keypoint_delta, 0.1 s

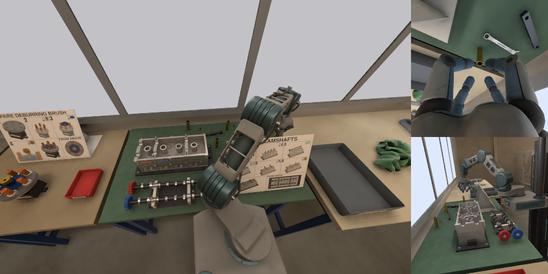R 430 588 570, 26 95 19, 14 -23 96, 41, tips 0 -30 157, 30 0 157, 0 30 157, -30 0 157. Base. Head -6 49. Camera 742, 0 75 66, 100 0 0

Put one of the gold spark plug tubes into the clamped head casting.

R503518503499500496497498505t500500500i501500500m500500500r499500500 B500500500 E499500
